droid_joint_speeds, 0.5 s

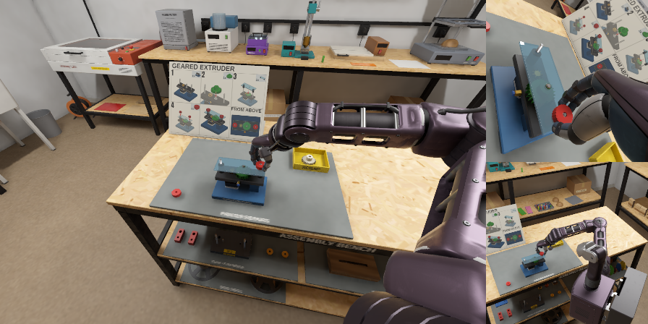R joints 123 70 -122 123 71 -58 52, 471 -241 128, -1 0 -100, 99 13 -1, 21, tips 12 23 104, 20 56 105, 4 56 105, -9 35 47, -18 35 43. Torso joints 603. Base. Head -24 42. Camera 128 -37 492, 68 -30 -67, -40 -92 0

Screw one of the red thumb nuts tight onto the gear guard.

[0.29, -0.86, -0.51, -0.11, 0.22, -0.73, 2.27, 0.93, 0.001, 0.005, -0.002, 0.000, -0.002, -0.001, 0.000, -0.002, -0.002, 0.000, 0.000, 0.000, 0.000, 0.000, 0.000, 0.000, 0.000, 0.000, 0.000, 0.00, 0.00]
